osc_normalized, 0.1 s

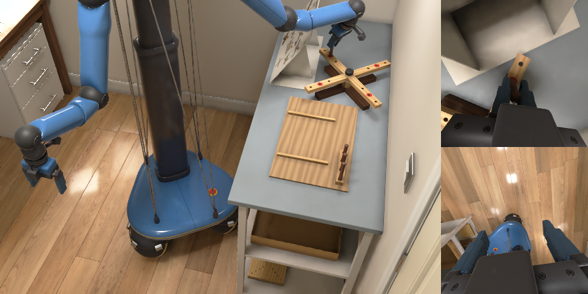R 377 -513 978, 0 0 -100, -62 -79 0, 94. L 3 752 945, -32 -11 -94, -33 95 0, 17. Base. Camera 1509 -334 2229, -64 23 -73, 36 93 -1

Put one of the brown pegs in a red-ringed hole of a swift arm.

[0.000, 0.000, 0.000, 0.000, 0.000, 0.000, -1.00, 0.001, 0.001, -0.027, 0.000, 0.000, 0.000, 0.99, 0.000, 0.000, 0.000]
